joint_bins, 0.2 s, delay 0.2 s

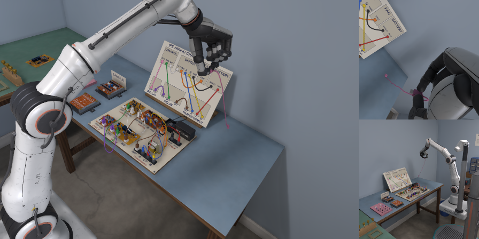R joints 8 13 54 -38 87 -45, 666 -142 1285, 0 -40 -92, 100 4 -2, 0, tips 25 52 154, 26 81 156, 9 64 89, -15 62 79, -32 59 72. Torso joints 412. Base. Camera 10 -487 1719, 62 42 -66, 63 -77 11

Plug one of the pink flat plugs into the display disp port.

126 133 117 120 135 129 0 128 128 128 128 128 128 128 128 128 128 128 128 128 128 128 128 128 128 128
